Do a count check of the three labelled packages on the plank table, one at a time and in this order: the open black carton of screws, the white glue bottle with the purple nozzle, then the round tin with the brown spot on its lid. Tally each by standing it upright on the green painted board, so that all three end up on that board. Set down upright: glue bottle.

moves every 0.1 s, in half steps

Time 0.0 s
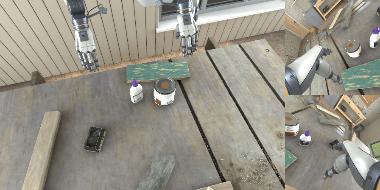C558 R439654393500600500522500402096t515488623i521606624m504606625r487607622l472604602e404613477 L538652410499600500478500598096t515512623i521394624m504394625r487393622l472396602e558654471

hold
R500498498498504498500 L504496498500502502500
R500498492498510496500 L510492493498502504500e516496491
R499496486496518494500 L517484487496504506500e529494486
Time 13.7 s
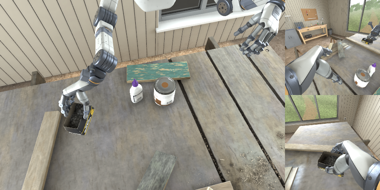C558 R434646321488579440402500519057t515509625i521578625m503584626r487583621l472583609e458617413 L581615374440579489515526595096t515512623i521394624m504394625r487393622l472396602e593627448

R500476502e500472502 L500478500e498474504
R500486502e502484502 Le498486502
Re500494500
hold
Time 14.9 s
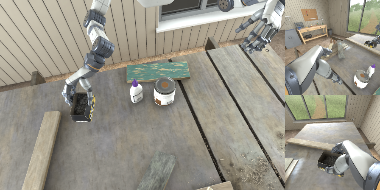C558 R435650336500578437400500499057t515509624i521578625m503584626r487583621l472583609e442629427 L580612374440579489515525595096t515512623i521394624m504394625r487393622l472396602e593624448

R502534596496466500500e402536604
R502538600496464500500e398514612
R502536596498464500500e408490610
R503534590498464500500e414462601
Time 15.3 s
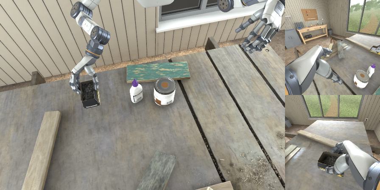C558 R436658357516576438404499473057t514509624i521578625m503584626r487583621l472583609e421633449 L580612374440579489515525595096t515512623i521394624m504394625r487393622l472396602e593624448

R503530582496468498500e423444589
R504528574498472498500e440442574
R508524568498474500500e458448565
R512524565498474500500e476470570
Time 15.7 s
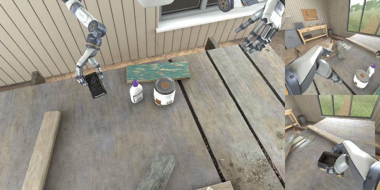C558 R437664371529575440410499456057t514509624i521578625m503584626r487583621l472583609e408622467 L580612374440579489515525595096t515512623i521394624m504394625r487393622l472396602e593624448

R519530577498470500500e493498591
R527534587498466500500e502506604
R541530586496464500500e507498592
R555528579496462500500e510494572
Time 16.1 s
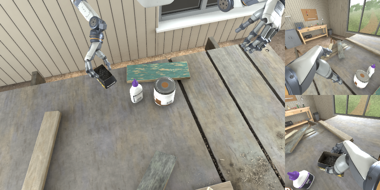C558 R446672391545574449427498432057t514509624i521578625m503584626r487583621l472583609e408622486 L580612374440579489515526595096t515512623i521394624m504394625r487393622l472396602e593624448

R570526568496462500500e511498551
R582524561496462498500e510502533
R589520551496462498500
R593518543498462500500
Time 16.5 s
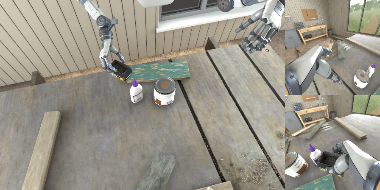C558 R465678404558572462449496414057t514509624i521578625m503584626r487583621l472583609e411623495 L580612374440579489515525595096t515512623i521394624m504394625r487393622l472396602e593624448

R596514536498462500500i500491499m502488497r500496500l500497500
R598512534496462500500e504520474
R598512534496462500500e506524468
R598516532498462500500e510528461
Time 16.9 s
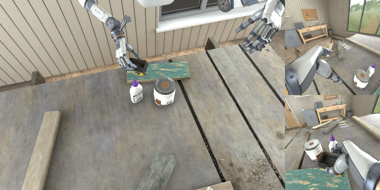C558 R483681411565572476472493404057t514508624i521578625m504584625r487583622l472582609e412628490 L580612374440579489515526595096t515512623i521394624m504394625r487393622l472396602e593624448

R596522532498462498500e514532457
R590528531496464498500e520534457
R576534526498468500500e522534463
R557536519498474500500e522530471
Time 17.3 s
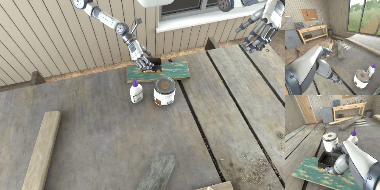C558 R503687418569572493498492400057t514508624i521578625m504583625r487583622l472582609e417636482 L580612374440579489515526595096t515512623i521394624m504394625r487393622l472396602e593624448

R531534510500486500500e519522487
R512528503e516516499
R502516500e508508504
Re502502502
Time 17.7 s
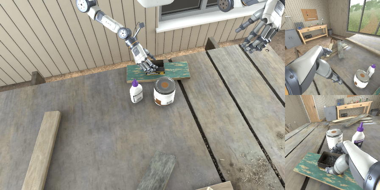C558 R508694420570572497505492400057t514508624i521578625m504583625r487583622l472582609e420640481 L580612374440579489515526595096t515512623i521394624m504394625r487393622l472396602e593624448

hold
hold
R498500502
R496502504
R494506504
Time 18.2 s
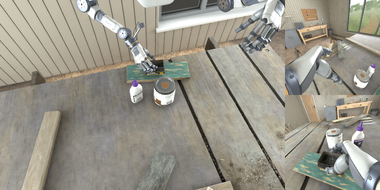C558 R507694420570572497504492400057t514508624i521578625m504583625r487583622l472582609e420640482 L580612374440579489515526595096t515512623i521394624m504394625r487393622l472396602e593624448

R494508504
R496508504
R498506502
R498508500
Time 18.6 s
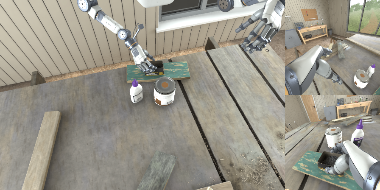C558 R506697421570572497504492400057t514508624i521578625m504583625r487583622l472582609e421640483 L580612374440579489515526595096t515512623i521394624m504394625r487393622l472396602e593624448

R500510500t501527496i499491499m501489498l500496501
R500510500
R500510500
R498498500l500498500
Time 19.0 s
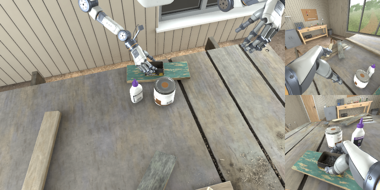C558 R507698421570571497505491400057t516509624i521578625m504584625r487583622l472581609e422641484 L580612374440579488515526595096t515512623i521394624m504394625r487393622l472396602e593624448

R498496500
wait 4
R500500500t498519498i500493499m501492498
Rt499505500i500498500m500498500r500499500l500499500
Rt500499500i500501500m500501500r500501500l500501500
Rt500497500i500504500m500503500r500504500l500504500
